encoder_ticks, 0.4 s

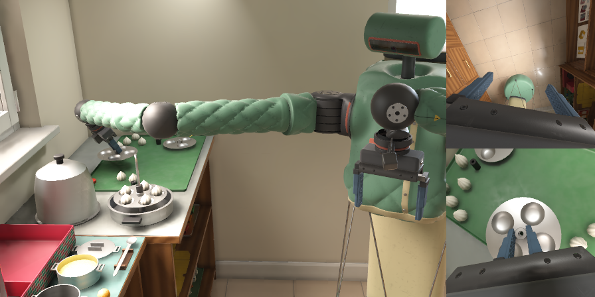R joints 97 40 97 70 -128 -83 -85, 236 -1068 80, -46 17 -87, 34 94 0, 23. L joints 112 43 -91 110 110 -97 68, 685 132 322, 0 0 -100, 0 -100 0, 110. Torso joints 529. Base. Camera 1647 388 830, -77 -52 -36, -54 84 -5
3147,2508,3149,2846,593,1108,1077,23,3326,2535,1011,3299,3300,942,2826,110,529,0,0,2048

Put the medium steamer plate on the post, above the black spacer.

3193,2422,3094,2930,569,1073,1064,0,3326,2534,1012,3298,3300,941,2826,110,528,0,0,2048
